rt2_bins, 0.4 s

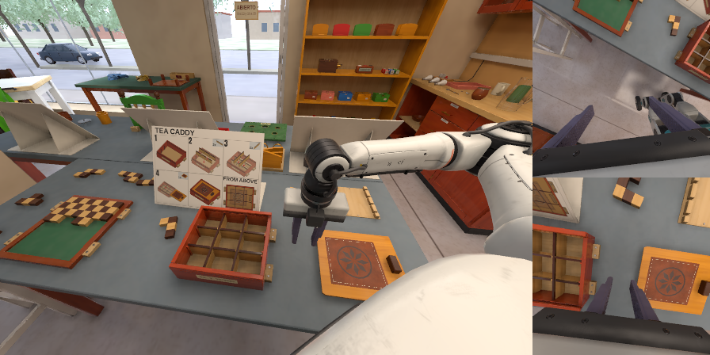R 324 -256 104, 2 0 -100, -59 -81 -1, 40. L 366 385 317, 0 0 -100, 0 -100 0, 128. Base. Head -29 40. Camera 145 -41 539, 67 -37 -64, -48 -88 0

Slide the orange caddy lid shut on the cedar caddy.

0 84 67 124 129 129 128 175 128 128 128 128 128 128 0 128 128 128 128 128
